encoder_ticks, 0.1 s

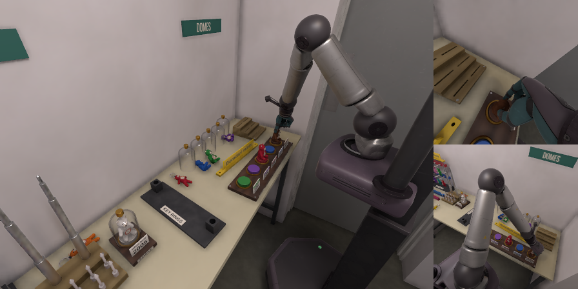R joints -26 44 -41 121 -13 5 93, 478 -135 949, 17 12 -98, 21 -97 -8, 11, tips 15 28 125, 16 64 125, 6 44 72, -10 40 65, -21 39 58. Torso joints 778. Base. Camera -43 797 1499, 62 -57 -54, -68 -73 0
1749,2553,1576,3419,1900,2102,3109,11,15,28,125,16,64,125,6,44,72,-10,40,65,-21,39,58,778,0,0,2048

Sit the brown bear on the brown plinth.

1749,2551,1575,3419,1899,2104,3108,17,15,23,125,15,70,126,6,43,73,-10,41,65,-21,39,58,778,0,0,2048
